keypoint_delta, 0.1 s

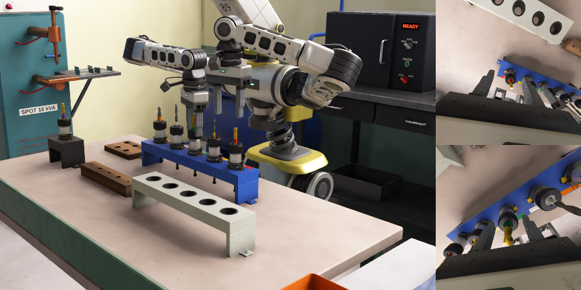R -69 400 1539, 0 100 0, -39 0 92, 58. L 28 300 1343, 0 100 0, -78 0 63, 58. Base. Camera 561, 0 28 96, 100 0 0

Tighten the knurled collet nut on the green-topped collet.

R500502500528500520472500480 L500500500 B500500500
